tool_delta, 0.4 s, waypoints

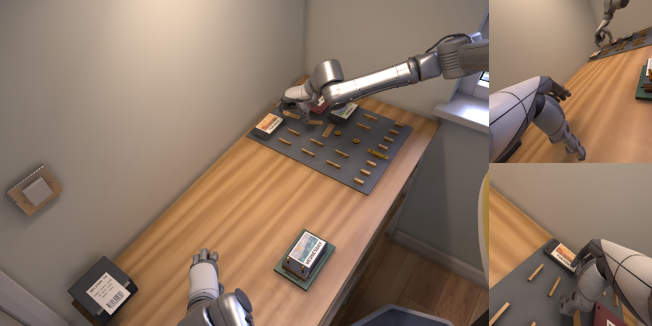R 91 887 970, 0 100 -1, -85 0 53, 41, tips 13 12 130, 16 90 131, 7 47 80, -10 44 71. L -144 889 401, 6 94 33, 24 31 -92, 104, tips 9 10 133, 25 -112 135, 6 -113 135, -11 -113 131. Base. Camera 956, -6 75 66, 100 9 0

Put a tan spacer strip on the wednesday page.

R424547516499499499499t500500500i500500500m500500500r500500500 L500500500500500500500 B500500500
